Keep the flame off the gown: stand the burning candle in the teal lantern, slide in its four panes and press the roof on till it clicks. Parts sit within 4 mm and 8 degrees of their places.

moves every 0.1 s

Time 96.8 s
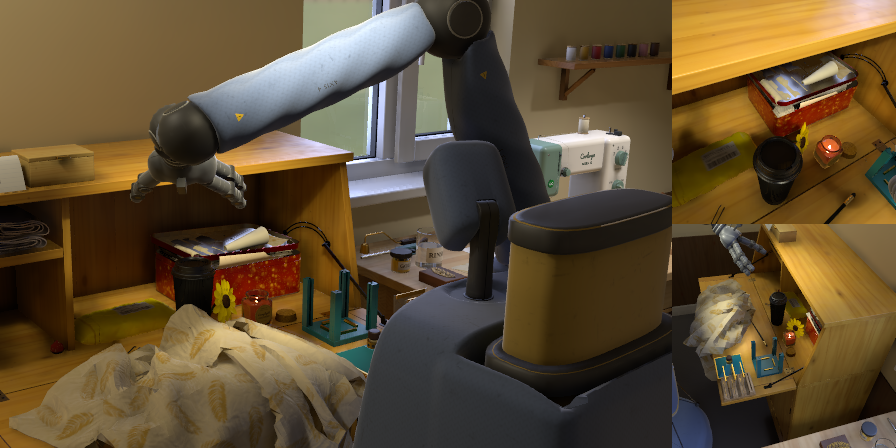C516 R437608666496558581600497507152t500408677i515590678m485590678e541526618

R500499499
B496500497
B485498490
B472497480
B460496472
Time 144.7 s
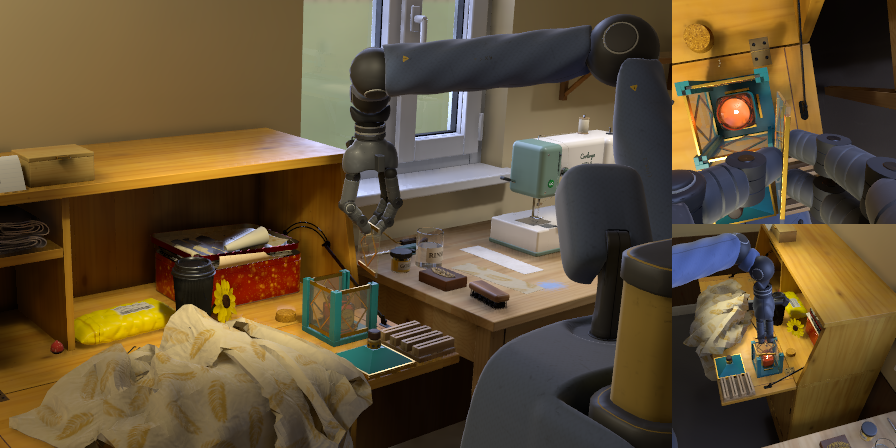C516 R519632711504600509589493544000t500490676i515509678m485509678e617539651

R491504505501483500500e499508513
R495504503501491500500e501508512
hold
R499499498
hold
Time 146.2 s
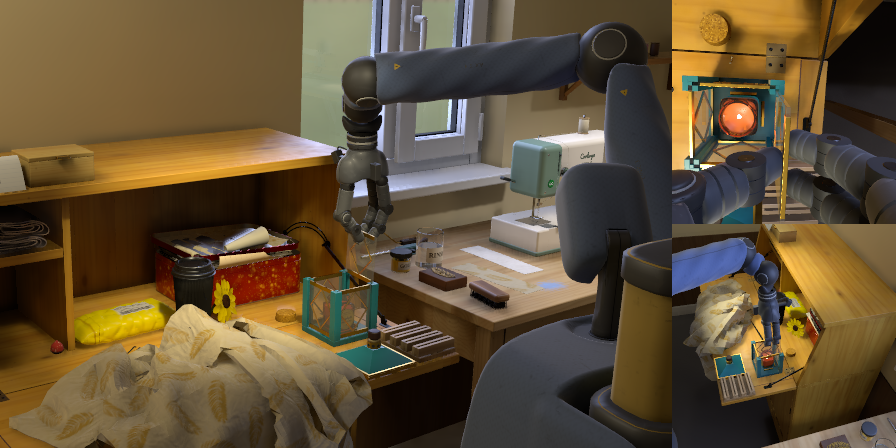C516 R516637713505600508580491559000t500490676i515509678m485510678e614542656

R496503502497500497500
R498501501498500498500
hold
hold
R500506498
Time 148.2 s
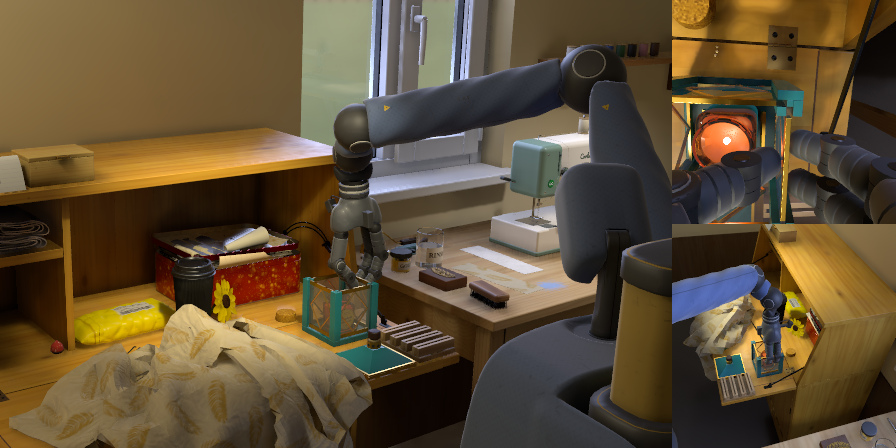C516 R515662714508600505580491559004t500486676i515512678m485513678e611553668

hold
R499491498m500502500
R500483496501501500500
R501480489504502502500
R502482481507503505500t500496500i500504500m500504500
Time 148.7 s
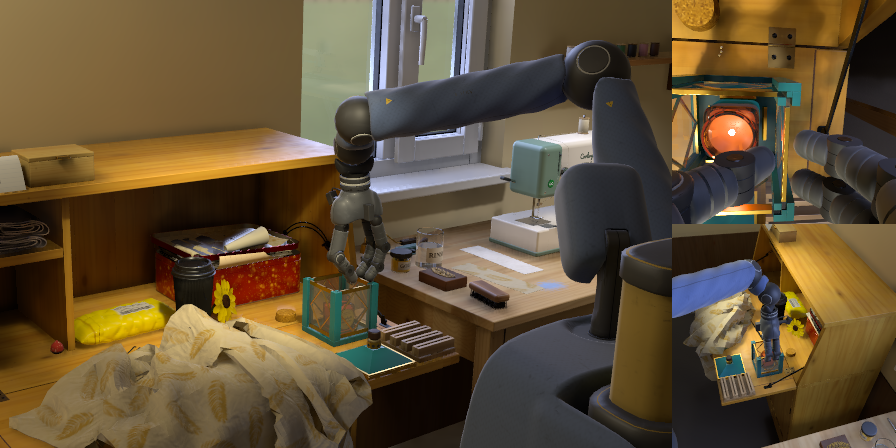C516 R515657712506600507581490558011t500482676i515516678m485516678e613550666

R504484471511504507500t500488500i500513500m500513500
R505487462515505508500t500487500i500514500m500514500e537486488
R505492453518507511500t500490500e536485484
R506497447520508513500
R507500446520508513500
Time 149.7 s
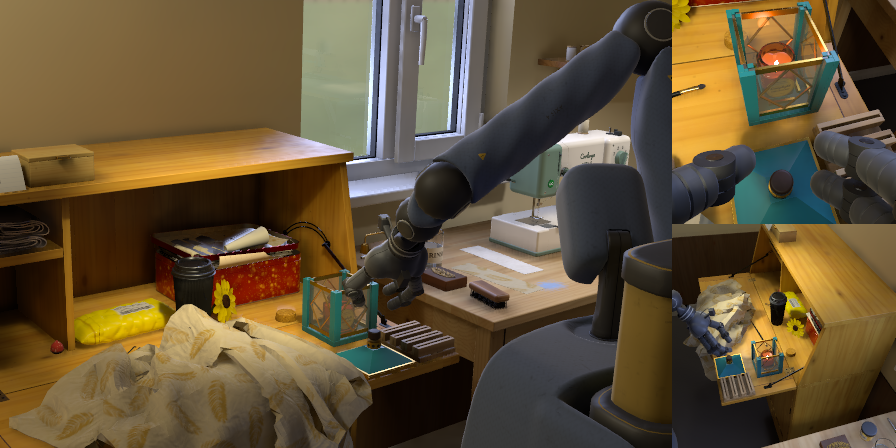C516 R522657670479573565595499532040t500468677i515531678m485531678e624532642

R501521490504502502500e475501496
R500520495e480505504
R500512498e490504505
hold
R500499498
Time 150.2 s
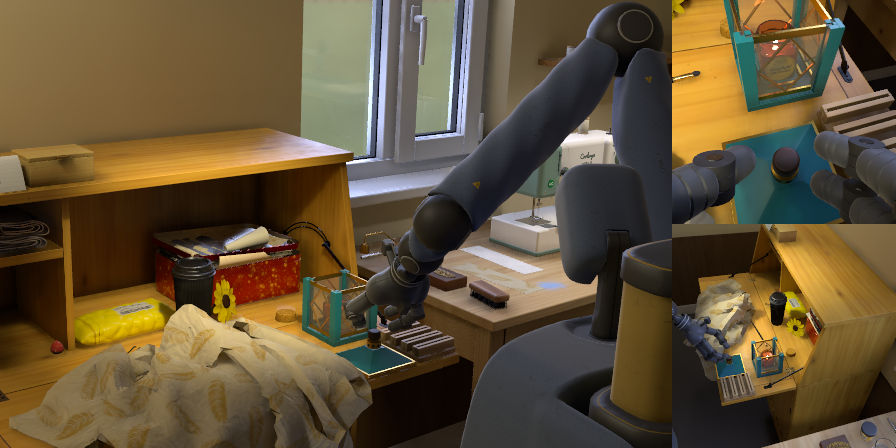C516 R523665667479571568595500530040t500468677i515531678m485531678e615533641

hold
hold
hold
hold
R499499500
hold
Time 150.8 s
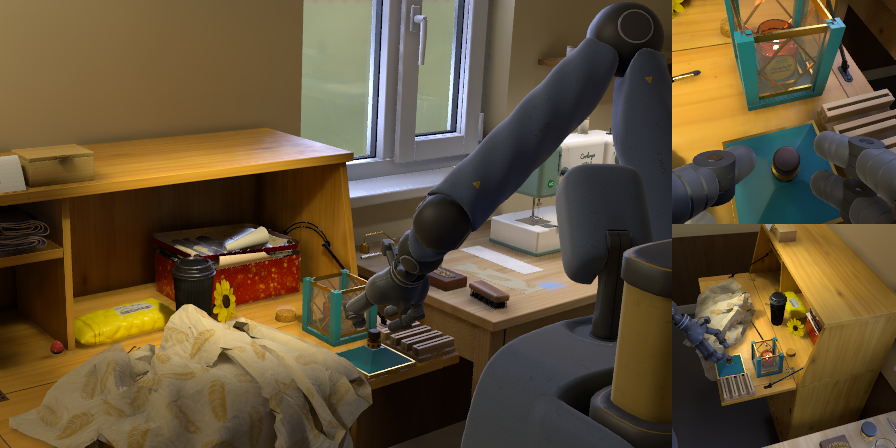C516 R522665667479571567595499530040t500468677i515531678m485531678e615533641

hold
hold
R500506500
R500513503500500501500
R500516504
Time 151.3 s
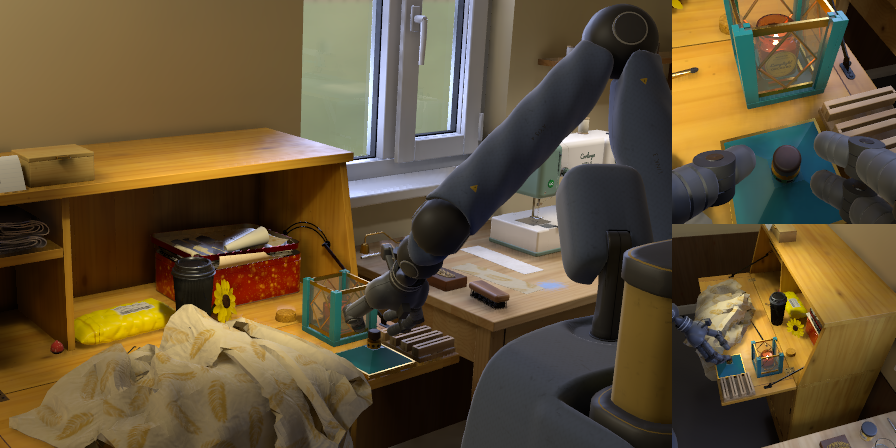C516 R522668668479571567595500530040t500468677i515531678m485531678e613535643

R500515504
R500512502
R499508501t500504500i500496500m500496500
R499504500t500512500i500488500m500488500e496502502
R500502499t500512500i500488500m500488500e498500500
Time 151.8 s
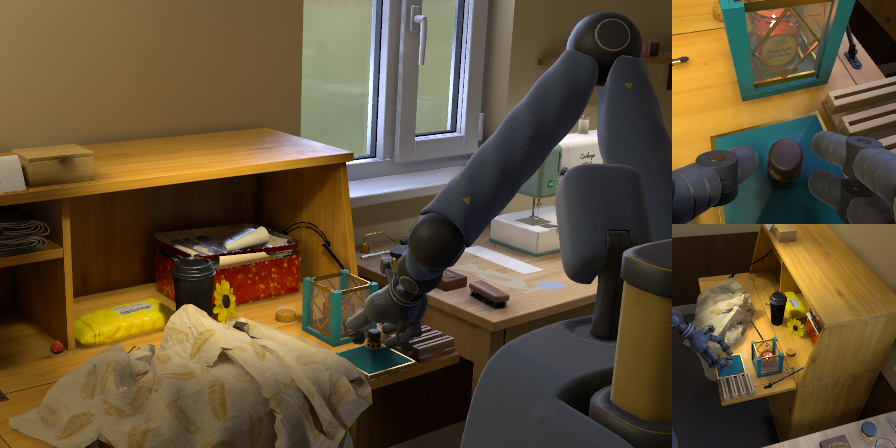C516 R522674670478571567595500530036t500470677i515529678m485529678e608537646

R500501498500499500500t500511500i500488500m500487500
R499501499t500507497i500496498m500494497
Rt500517492i500491495m500486494
Rt500527486i500485492m500478490
Rm500476491
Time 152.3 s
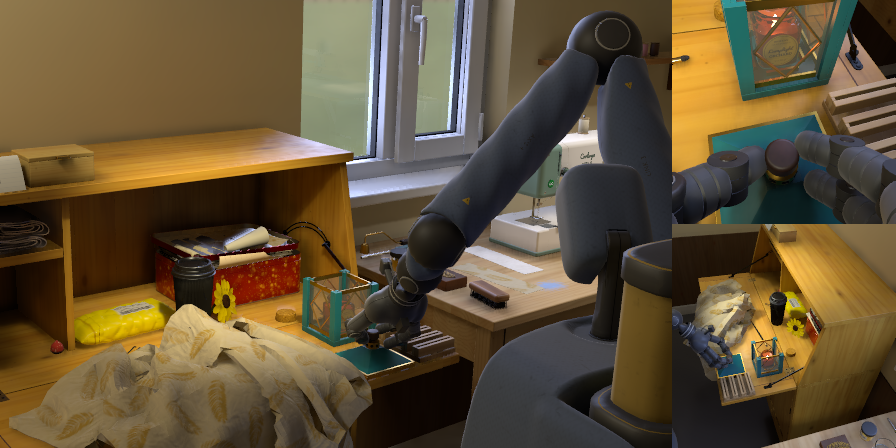C516 R522674670478571567595500531020t500478676i515516676m485526678e608537646

Rt500527488i500484494m500474491
R500500499
R500494499t500526488
R500487499i500483493
R500479500
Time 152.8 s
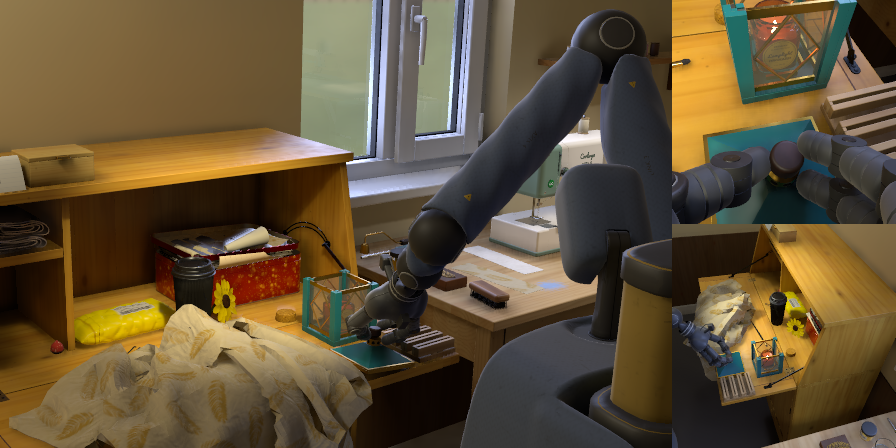C516 R522672670478571567595499531015t500481675i515519678m485518677e611536645

R501471503i500478490m500485494
R502464506500500499500t500518492i500481492m500491497e530491494
R503459510500500498500t500517493i500482492m500495498e532491492
R504459516500501498500t500519491i500480491m500492497e534495497
R506464521499501498500t500522490i500478490m500490496e532499502
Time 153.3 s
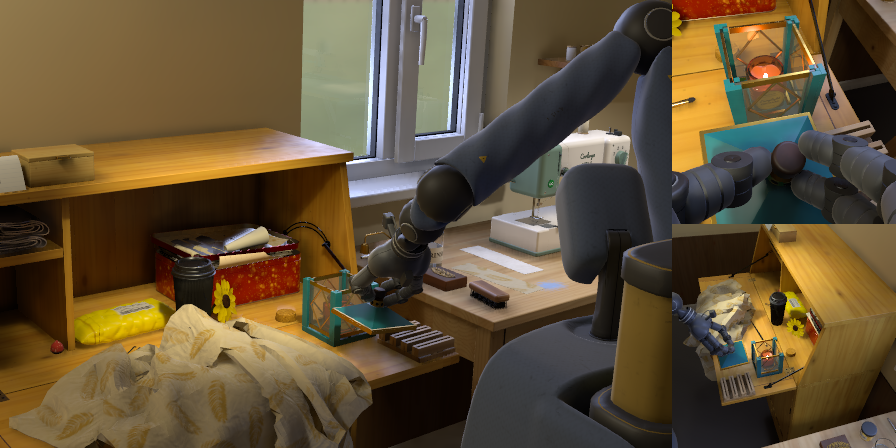C516 R524653675480572567595498531014t500481675i515519678m485516676e627532643

R507472525t500523489i500477490m500489496e528501505
R507478526500500499500t500525489i500475489m500487496
R507487525
R506493522
R503497513
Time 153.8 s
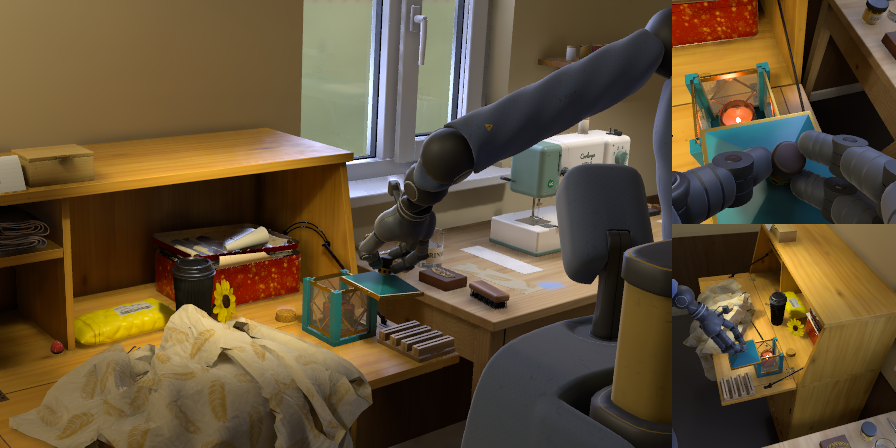C516 R528643690482573566595496531013t500481675i515519677m485516676e639534647

hold
hold
hold
hold
hold
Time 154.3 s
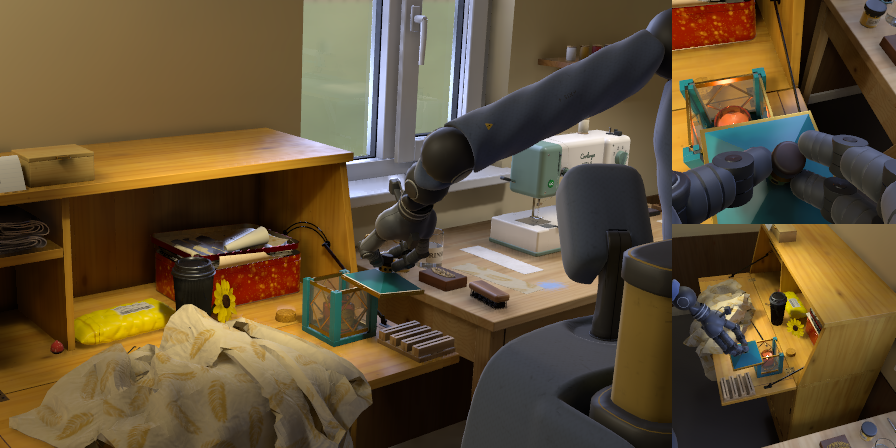C516 R528643691482573566595496530013t500481675i515519677m485516676e640535648

R490499506501500498500
R480499513501500497500
R474500517501501497500i500474488m500488496e470503504
R472499519502501497500e467503502
R471499519502500497500e466505503
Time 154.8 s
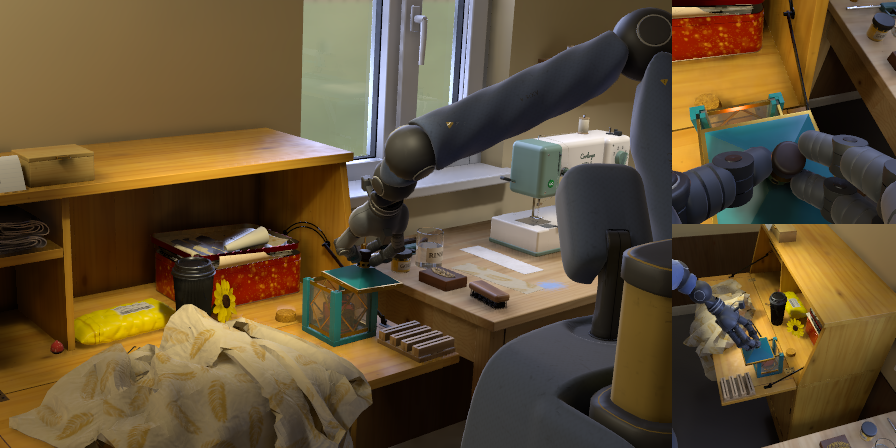C516 R516644700486572568595490529013t500481675i515519677m485516677e626536648

R473500518501500497500e468506504
R480501513501500498500
R487503508502500499500
R493503503
R495501500
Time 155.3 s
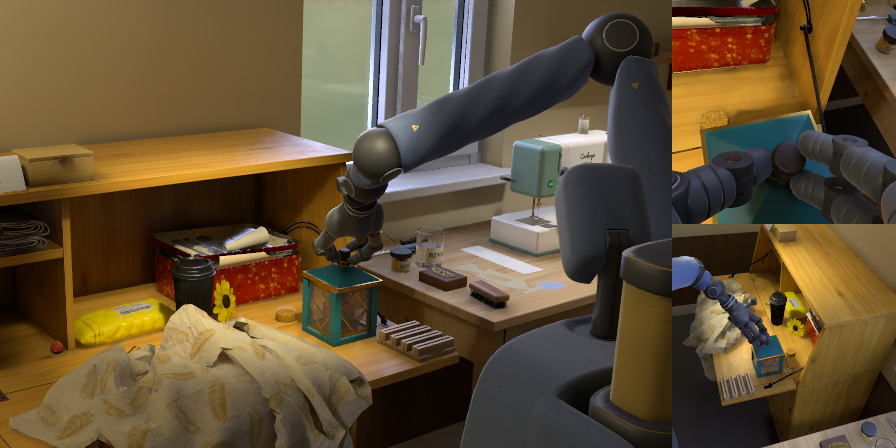C516 R507646705489572569595487529013t500481675i515519677m485516677e614538649

R495500499500500500500
R495501499500500499500
R495502499500500497500
R496502499499500495500i500473487m500489496
R498502499
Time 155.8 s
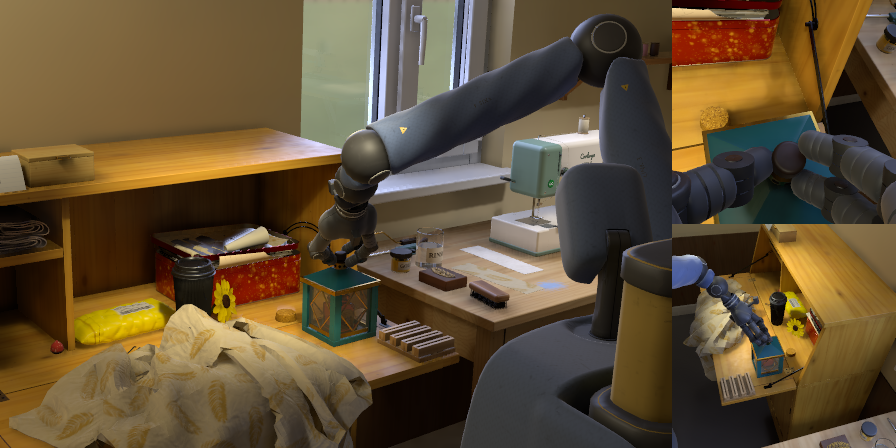C516 R506647705493573568594483529013t500482675i515519677m485517677e610539649

R500502499500500499500
R500502499
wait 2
R499504500
R500506501
R500509502
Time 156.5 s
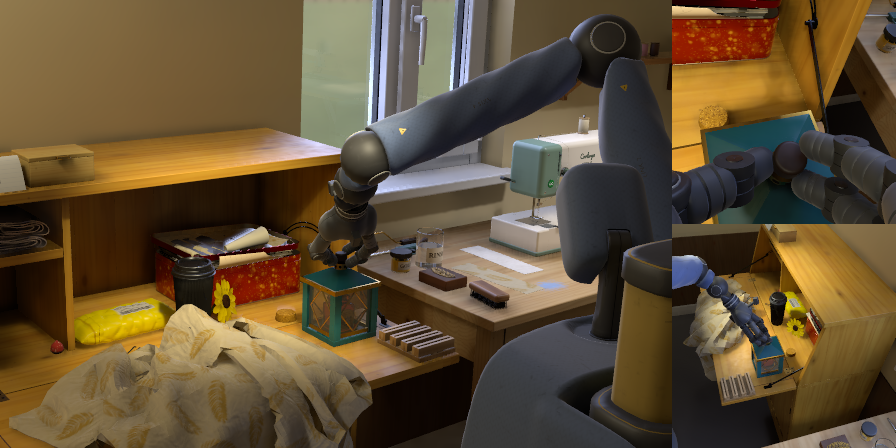C516 R506647705493573568594483529013t500482675i515520677m485517677e609539649

R500512503
R500514504t500524488i500478491m500483493
R499516504
R500517504
R500516504
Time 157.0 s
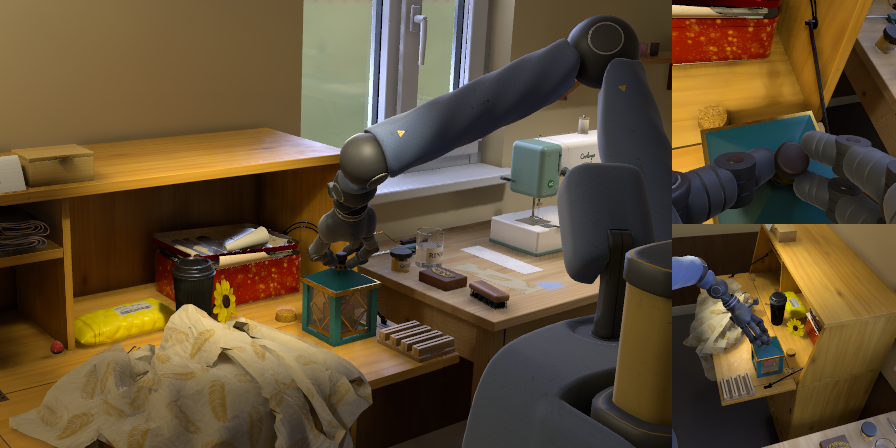C516 R506648705493572569594482528013t500484674i515521677m485518675e608540650

R500513503
R501510502
R501505501
R501501500
R501498499
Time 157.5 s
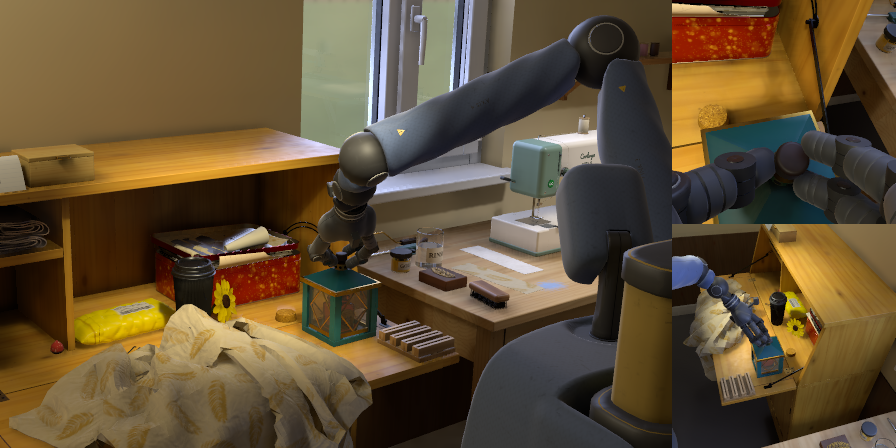C516 R506648705493573568594482529013t500484674i515521677m485518675e609539650

R501495499e502497497
R501495499e501498497
hold
hold
R500496499501500500500
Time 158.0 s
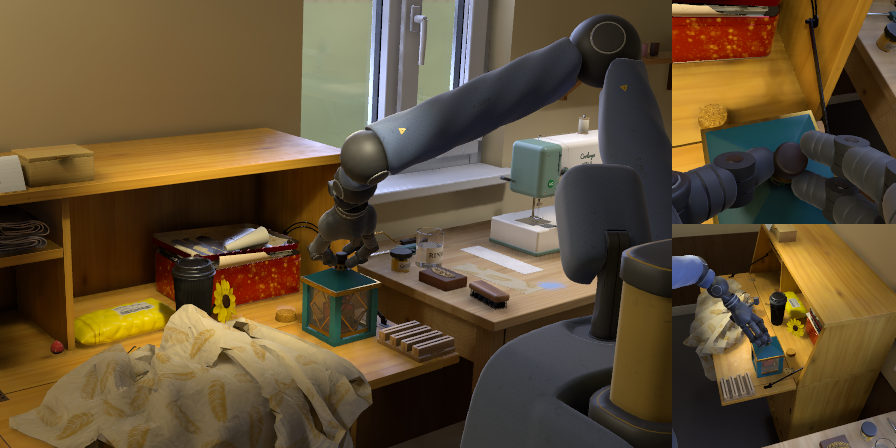C516 R506648705493573568594482529013t500483675i515520678m485517676e609539648

Rt500518492i500483494m500487496
R500498499t500506498i500494499m500496499
Rt500499500i500501500m500501500
R500496498t500498500i500502500m500502500
R500492496t500497499i500503499m500503499
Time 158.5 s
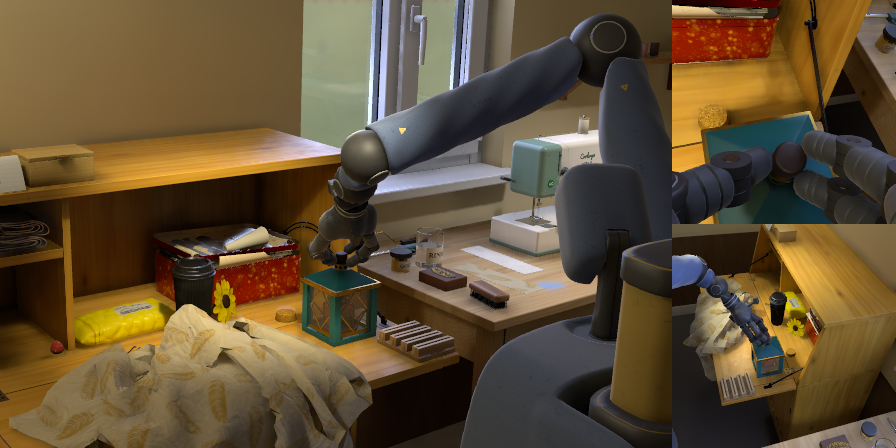C516 R506647705493573568594482529017t500480675i515522678m485518676e609538648

R500486493t500497500i500504500m500504500
R500481491t500495501i500503500m500505501
R500474488t500487501i500511500m500513502
R501468486t500486501m500513501
R501463484m500511501e509488481
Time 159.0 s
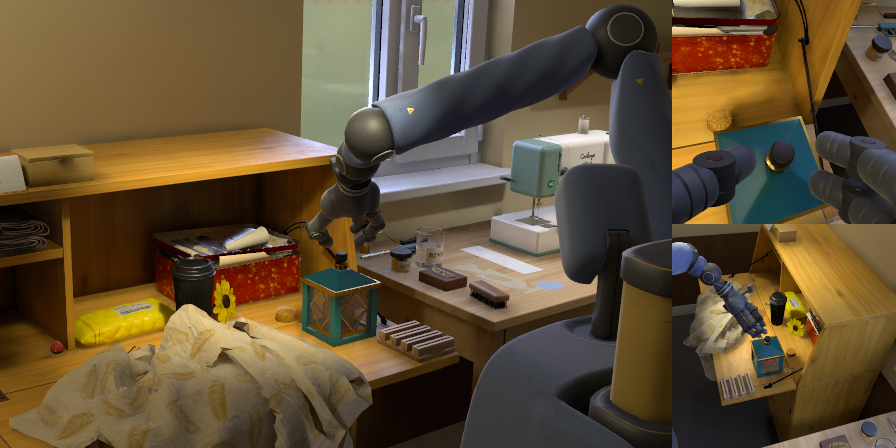C516 R507633699493573568594482529043t500467676i515533678m485531678e613534642

R500461483i500504500e509487479
R500466484e507490483
R500474487t500499500e505494487
R500485493
hold
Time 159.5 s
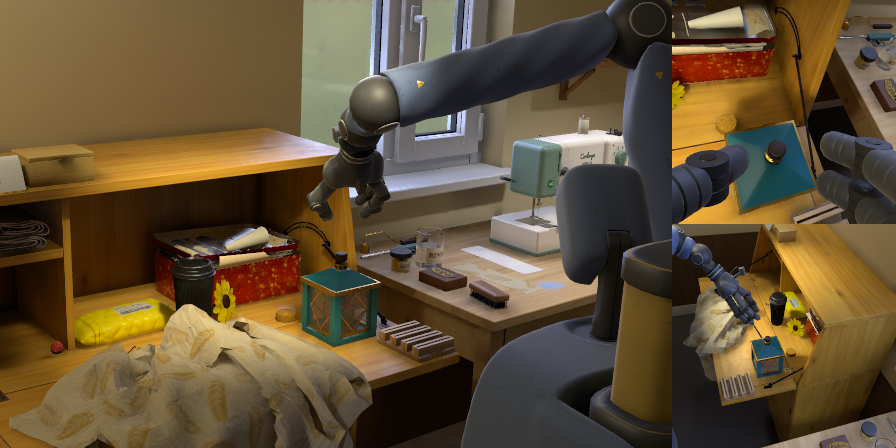C516 R507620693493573568594482529049t500464676i515535678m485535678e617529633

R499499499
hold
hold
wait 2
R500499498
hold
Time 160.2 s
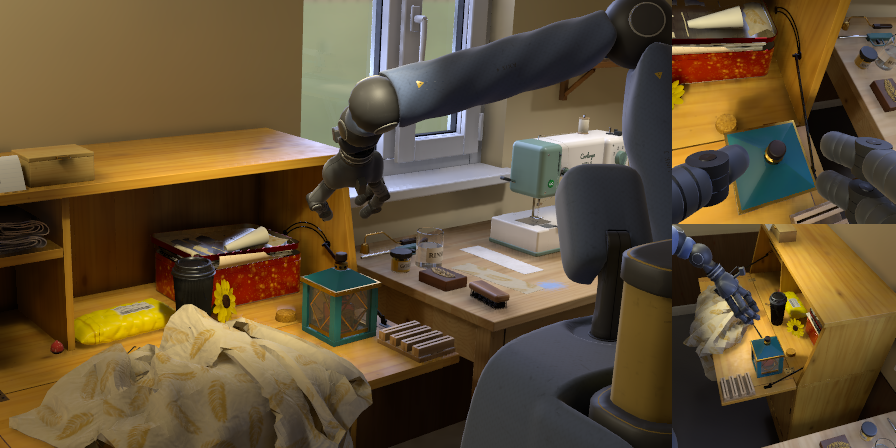C516 R507620693493573568594482529049t500464676i515535678m485535678e617529633

hold
hold
hold
hold
hold
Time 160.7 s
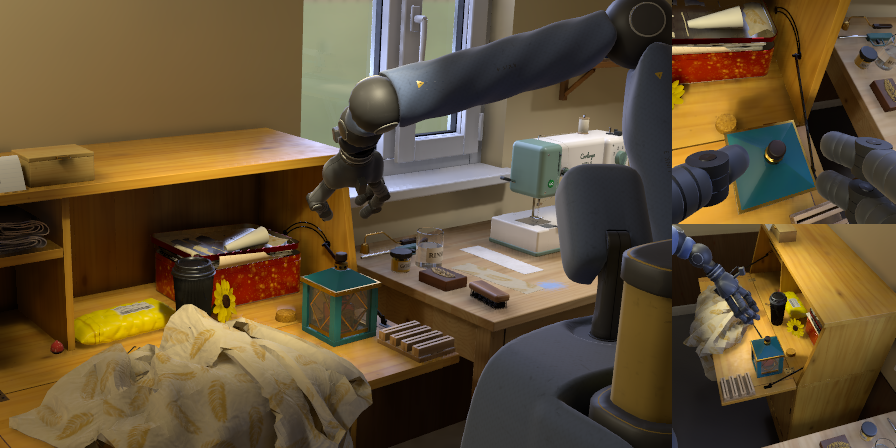C516 R507620693493573568594482529049t500464676i515535678m485535678e617529633

hold
hold
hold
hold
hold
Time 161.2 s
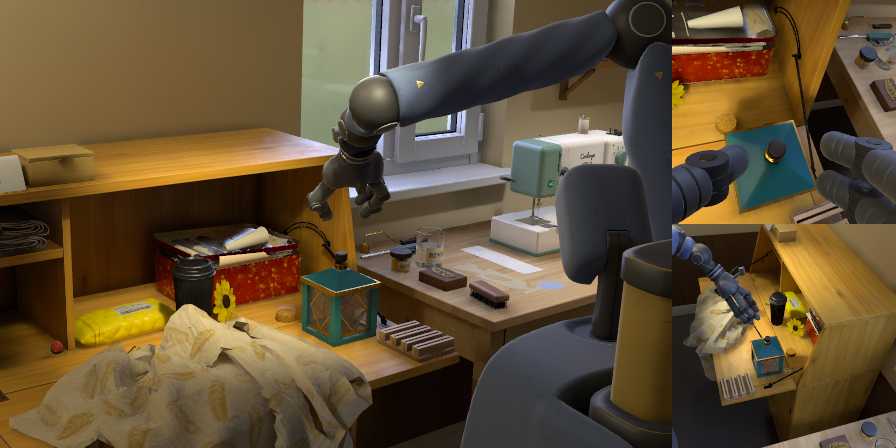C516 R507620693493573568594482529049t500464676i515535678m485535678e617529633

done
